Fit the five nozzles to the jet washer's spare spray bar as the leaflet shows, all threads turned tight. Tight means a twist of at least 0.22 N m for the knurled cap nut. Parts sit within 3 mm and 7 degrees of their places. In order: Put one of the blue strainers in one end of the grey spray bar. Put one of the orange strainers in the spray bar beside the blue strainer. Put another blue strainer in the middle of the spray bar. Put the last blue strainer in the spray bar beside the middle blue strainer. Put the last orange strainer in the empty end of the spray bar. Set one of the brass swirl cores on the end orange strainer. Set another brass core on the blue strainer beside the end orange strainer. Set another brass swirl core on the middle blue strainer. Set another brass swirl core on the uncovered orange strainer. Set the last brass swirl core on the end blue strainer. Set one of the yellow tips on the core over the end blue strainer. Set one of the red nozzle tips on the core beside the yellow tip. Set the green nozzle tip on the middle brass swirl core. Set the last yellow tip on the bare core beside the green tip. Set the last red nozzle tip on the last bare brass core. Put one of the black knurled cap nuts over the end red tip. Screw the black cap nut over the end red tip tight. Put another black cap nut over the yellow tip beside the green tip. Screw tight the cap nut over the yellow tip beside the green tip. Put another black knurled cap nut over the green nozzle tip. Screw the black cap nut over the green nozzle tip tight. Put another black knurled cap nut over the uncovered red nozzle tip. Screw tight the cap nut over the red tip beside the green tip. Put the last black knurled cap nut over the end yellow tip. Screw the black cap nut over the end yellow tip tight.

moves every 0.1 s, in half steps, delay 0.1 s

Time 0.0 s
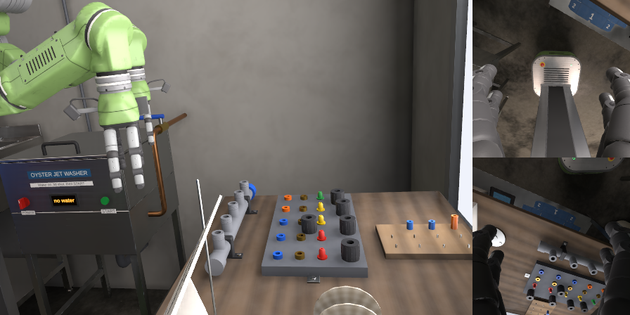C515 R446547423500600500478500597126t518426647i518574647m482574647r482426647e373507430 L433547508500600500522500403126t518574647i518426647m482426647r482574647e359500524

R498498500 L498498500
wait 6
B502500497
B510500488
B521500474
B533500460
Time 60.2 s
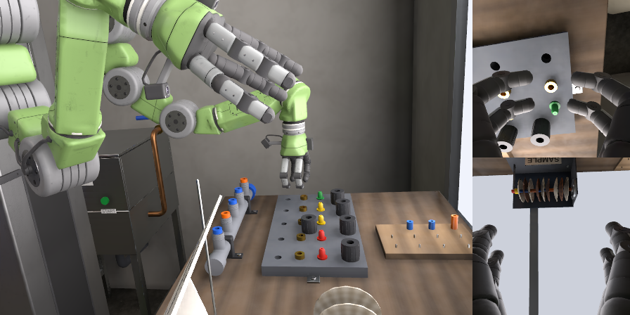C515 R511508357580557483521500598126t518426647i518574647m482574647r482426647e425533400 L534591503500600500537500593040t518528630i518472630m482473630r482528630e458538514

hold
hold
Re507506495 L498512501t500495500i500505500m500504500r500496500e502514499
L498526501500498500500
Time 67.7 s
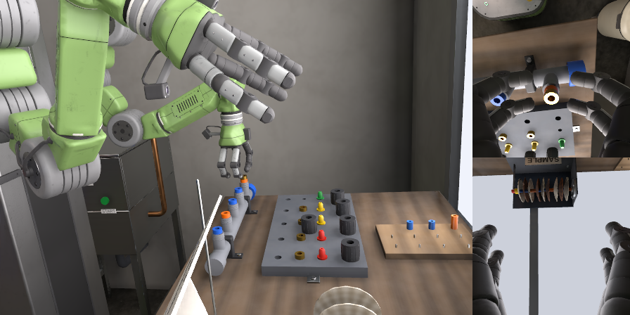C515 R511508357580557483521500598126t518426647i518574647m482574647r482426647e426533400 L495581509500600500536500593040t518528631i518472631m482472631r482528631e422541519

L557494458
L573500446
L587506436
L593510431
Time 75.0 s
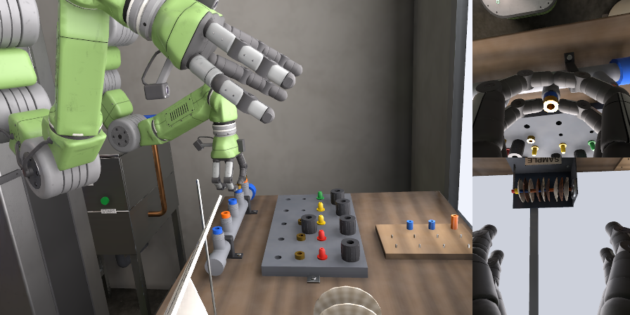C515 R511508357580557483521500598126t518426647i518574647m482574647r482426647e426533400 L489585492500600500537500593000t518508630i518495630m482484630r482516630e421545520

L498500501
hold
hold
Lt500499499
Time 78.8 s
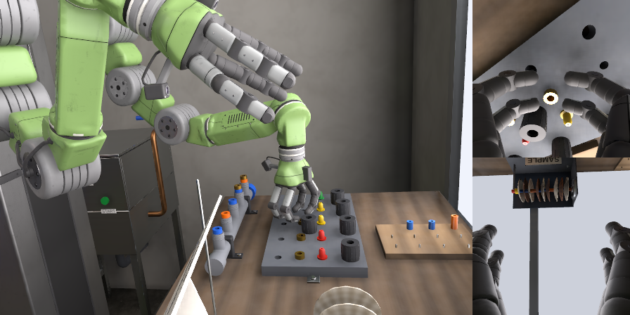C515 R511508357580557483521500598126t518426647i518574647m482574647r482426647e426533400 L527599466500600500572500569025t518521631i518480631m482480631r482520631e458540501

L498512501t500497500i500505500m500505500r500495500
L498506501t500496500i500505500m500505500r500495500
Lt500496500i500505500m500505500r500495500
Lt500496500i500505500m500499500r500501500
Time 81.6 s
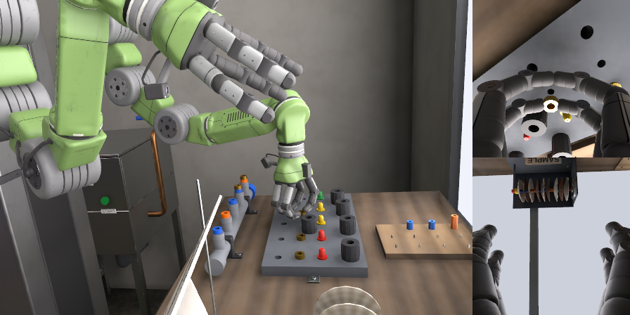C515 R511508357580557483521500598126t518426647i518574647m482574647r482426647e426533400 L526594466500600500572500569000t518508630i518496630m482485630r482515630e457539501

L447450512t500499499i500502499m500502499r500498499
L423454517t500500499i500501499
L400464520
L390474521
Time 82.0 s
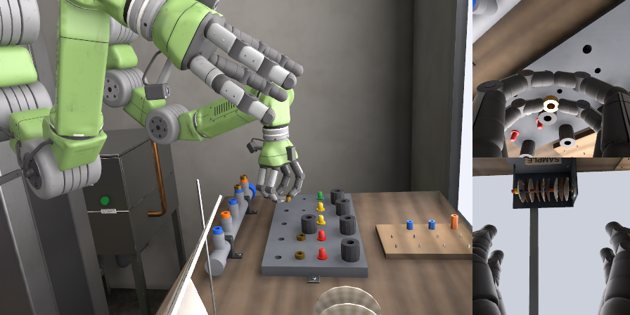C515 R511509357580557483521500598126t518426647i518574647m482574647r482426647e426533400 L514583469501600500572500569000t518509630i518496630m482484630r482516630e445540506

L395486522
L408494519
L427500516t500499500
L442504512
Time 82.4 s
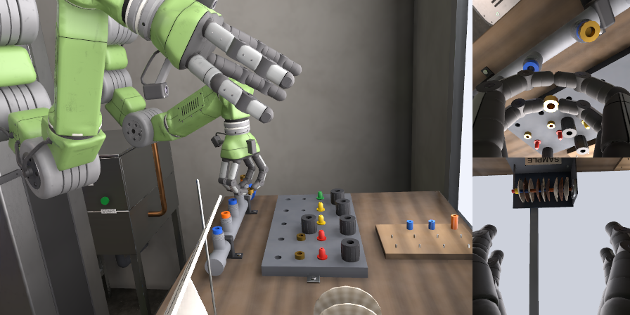C515 R511508357580557483521500598126t518426647i518574647m482574647r482426647e426533400 L494580473501600500572500569000t518509630i518496630m482484630r482516630e430542513

L461506509
L479506506
L491504504
Li500502499
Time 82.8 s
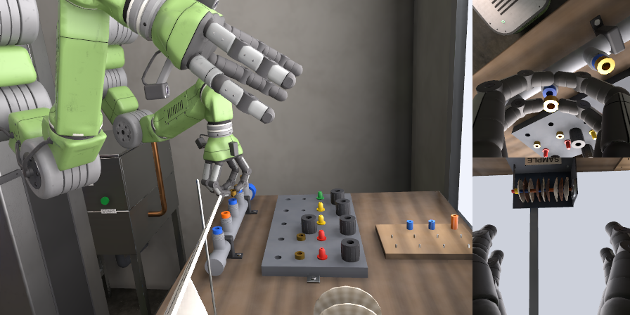C515 R511508357580557483521500598126t518426647i518574647m482574647r482426647e426533400 L487581474500600500572500569000t518509630i518496630m482484630r482516630e426542516

Lt500498499
hold
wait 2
L498502501
L498506501
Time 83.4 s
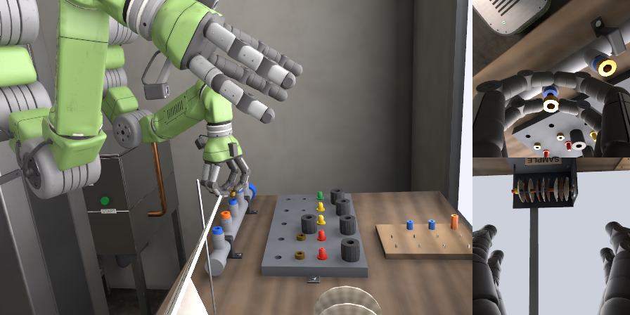C515 R511508357580557483521500598126t518426647i518574647m482574647r482426647e426533400 L487582474500600500572500569000t518509630i518496630m482484630r482516630e426542516

L498506501
L498506501
L498506501
L498508501
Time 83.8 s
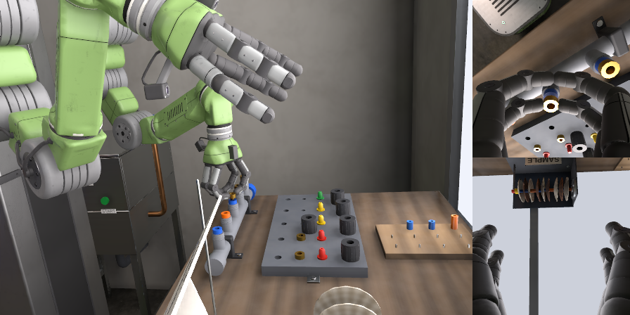C515 R511508357580557483521500598126t518426647i518574647m482574647r482426647e426533400 L487583474500600500572500569000t518509630i518496630m482484630r482516630e426543516

L498508501
L499506503
hold
hold
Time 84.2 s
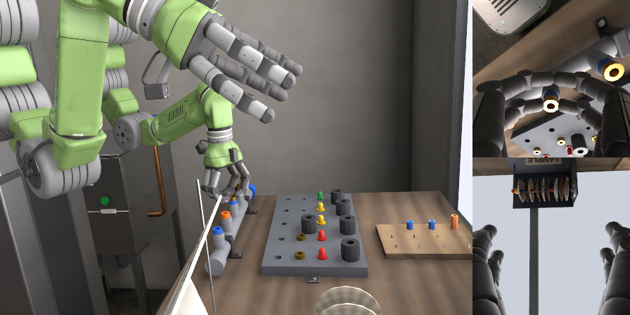C515 R511508357580557483521500598126t518426647i518574647m482574647r482426647e426533400 L487585474500600500572500569000t518509630i518496630m482484630r482516630e426544516

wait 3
L498500501500498500500m500502499r500498499
Lt500505501i500494501m500498500r500502500
Lt500514501i500483501m500492500r500508500
Lt500518502i500478501m500489501r500511501
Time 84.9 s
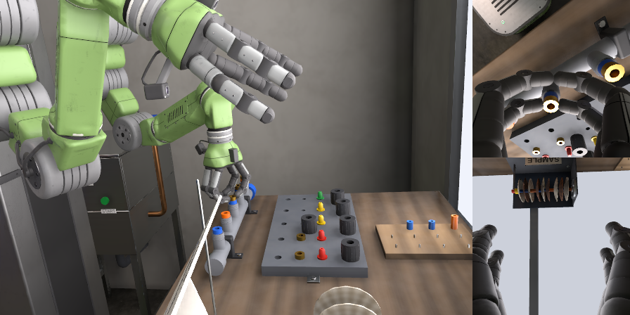C515 R511508357580557483521500598126t518426647i518574647m482574647r482426647e426533400 L487585474500600500572500570009t518515631i518490631m482482630r482518630e426544516

Lt500514501
Lm500494500r500506500
L498496501t500502500
L498492501m500499500r500501500
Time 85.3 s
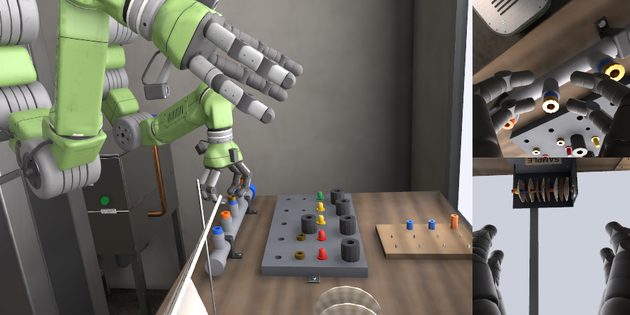C515 R511508357580557483521500598126t518426647i518574647m482574647r482426647e426533400 L487585474500600500572500570039t518528632i518473631m482472631r482528631e426544516

L499482503t500499498i500499499
L502476499
L516480485500488500500t500500499
L535488469500472500500
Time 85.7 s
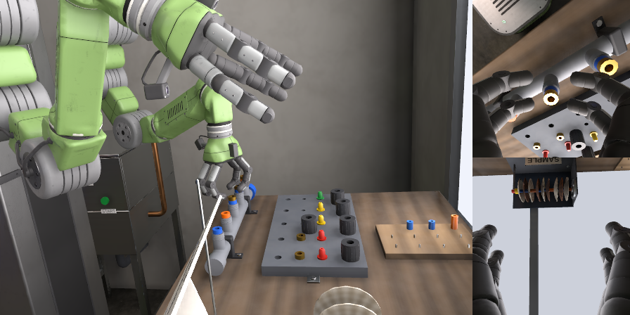C515 R511508357580557483521500598126t518426647i518574647m482574647r482426647e426533400 L487581473500600500571500570039t518527630i518472630m482472631r482528631e426542516

L556494450500458500500
L572498437499450498500
L583506427499446498500
L590512422499444498500
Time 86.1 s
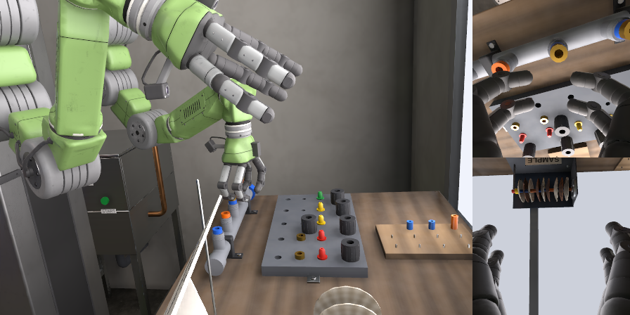C515 R511508357580557483521500598126t518426647i518574647m482574647r482426647e426533400 L502581460500600501541499591040t518528630i518472630m482472631r482528631e443542503

L586516423497444499500
L574522432497444499500
L558530450499444496500
L540532465499446496500
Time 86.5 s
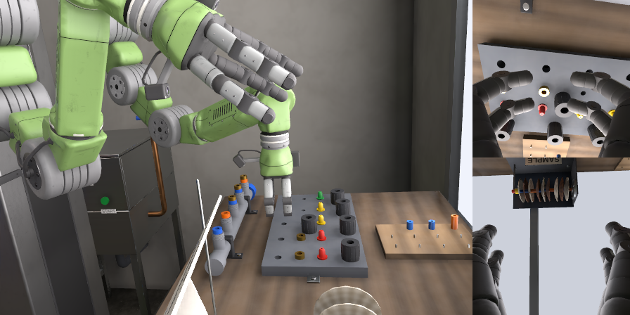C515 R511509357580557483521500598126t518426647i518574647m482574647r482426647e426533400 L519586445499600501501499600040t518528630i518472630m482472631r482528631e459538491

L521528481497456497500
L509522494497468497500
L501514502497482499500
hold
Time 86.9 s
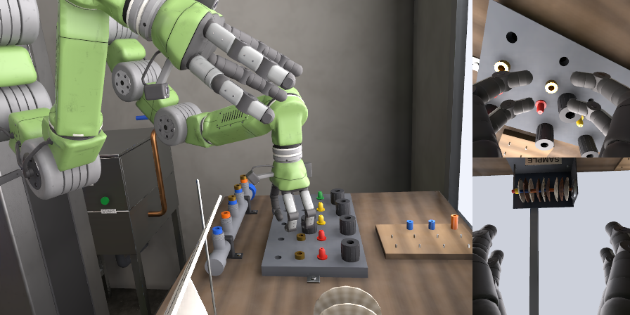C515 R511508357580557483521500598126t518426647i518574647m482574647r482426647e426533400 L522591442500600500476500597040t518528630i518472630m482472631r482528631e461537489

hold
hold
L501496497500480500500
L502494495500458500500
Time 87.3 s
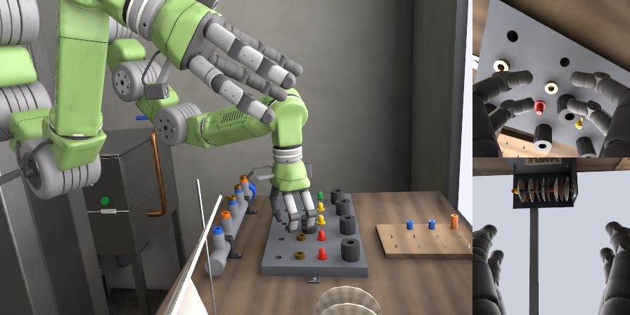C515 R511509357580557483521500598126t518426647i518574647m482574647r482426647e426533400 L522591442500600500471500596040t518528630i518472630m482472631r482528631e461537489

L502498495500452500500
L501500497499458498500
L500500500499474498500
hold
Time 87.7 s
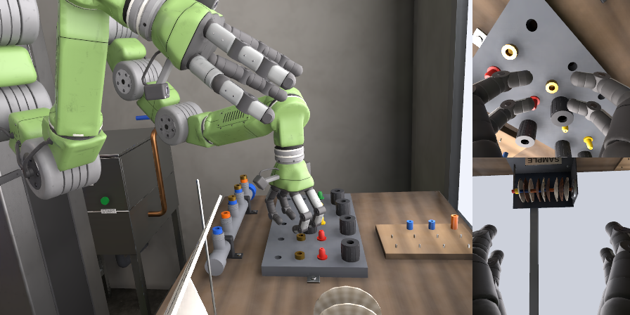C515 R511509357580557483521500598126t518426647i518574647m482574647r482426647e426533400 L523591441500600500445500583040t518528630i518472630m482472631r482528631e461537488

hold
hold
L497512503t500495500i500505500m500505500r500495500
L497526503
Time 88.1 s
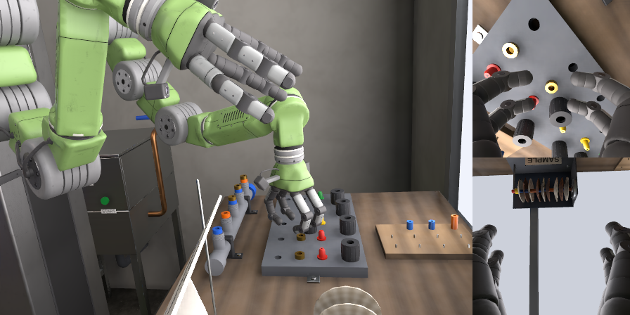C515 R511508357580557483521500598126t518426647i518574647m482574647r482426647e426533400 L523592441500600500444500583038t518527630i518473630m482473631r482527631e461537488

L497532503i500505500m500505500r500495500
L496530501t500498500i500505500m500505500r500495500
L498526501t500498500i500505500m500505500r500495500
L499522503t500498500i500505500m500505500r500495500
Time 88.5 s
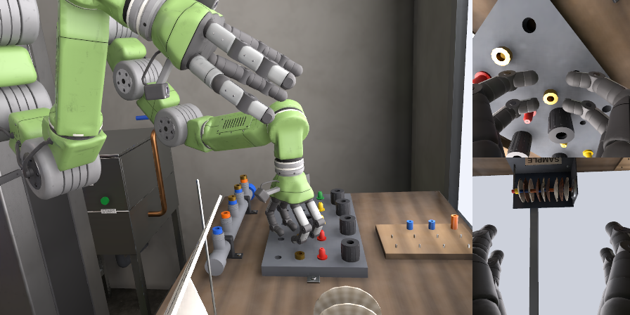C515 R511509357580557483521500598126t518426647i518574647m482574647r482426647e426533400 L522599441500600500444500583027t518522630i518480630m482480631r482520631e461538488

L499512503t500497500i500505500m500505500r500495500
L499506503t500496500i500505500m500505500r500495500
Lt500496500i500505500m500505500r500498500
Lt500496500i500505500m500499500r500501500
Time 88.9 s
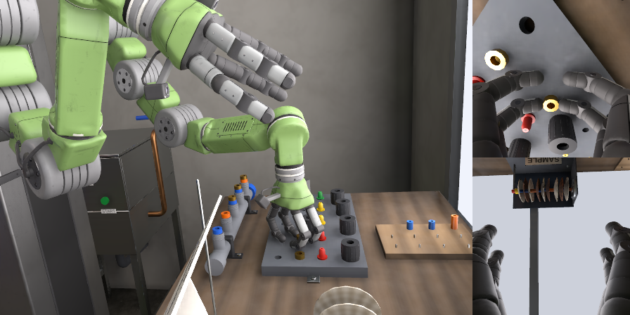C515 R511508357580557483521500598126t518426647i518574647m482574647r482426647e426533400 L522601441501600500444500583016t518518631i518486630m482484631r482517631e461538488

Lt500496500i500505500m500499499
Lt500496500i500505500
Lt500496500i500505500
Lt500496500i500505500
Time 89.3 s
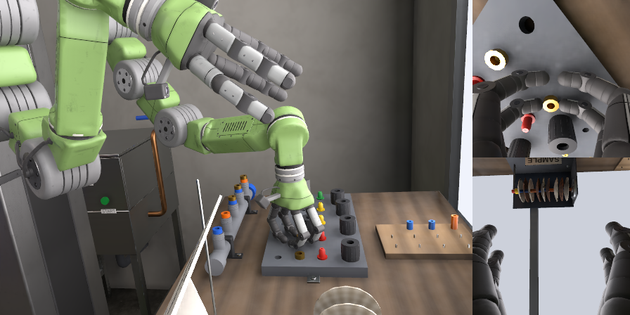C515 R511509357580557483521500598126t518426647i518574647m482574647r482426647e426533400 L522601441501600500444500583005t518513630i518491630m482483630r482517630e461538488

Lt500497500i500505500
Lt500497500
Lt500497500
Lt500497500
Lt500497500
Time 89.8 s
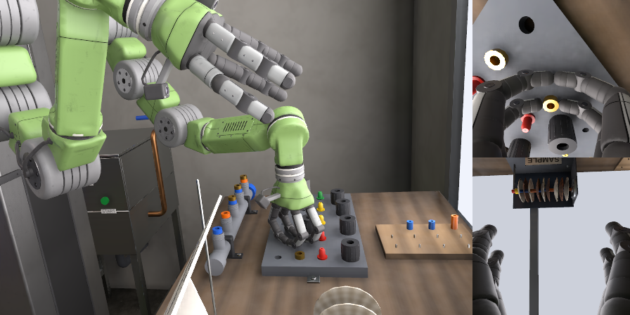C515 R511508357580557483521500598126t518426647i518574647m482574647r482426647e426533400 L522601441500600500444500583000t518508631i518495631m482482630r482517631e461538488

Lt500497500
Lt500496500
Li500501500
Lt500500499i500504498m500503499r500497499
Lt500498497i500507496m500506497r500493497
Lt500496496i500509494m500508496r500491495
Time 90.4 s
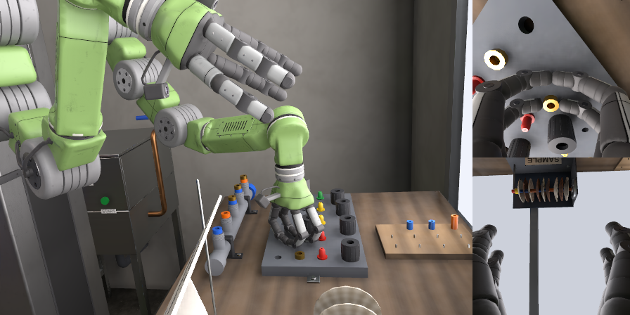C515 R511508357580557483521500598126t518426647i518574647m482574647r482426647e426533400 L522601441500600500444500583000t518507631i518495631m482483630r482517630e461538488

L499498503t500496497r500492496
L499494503i500508496
L499488503
L498482501m500507497
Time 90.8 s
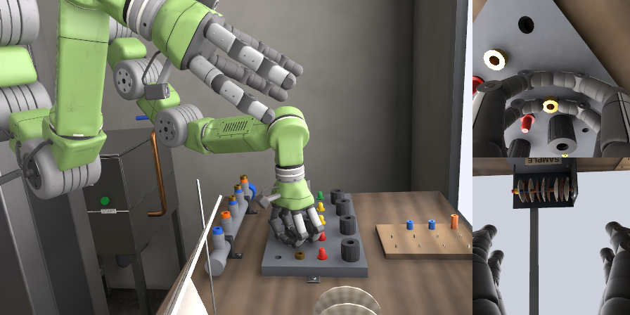C515 R511509357580557483521500598126t518426647i518574647m482574647r482426647e426533400 L522601441500600500444500583000t518508630i518496630m482484629r482515629e461538489

L498478501
L498472501
L497466503
L487456505
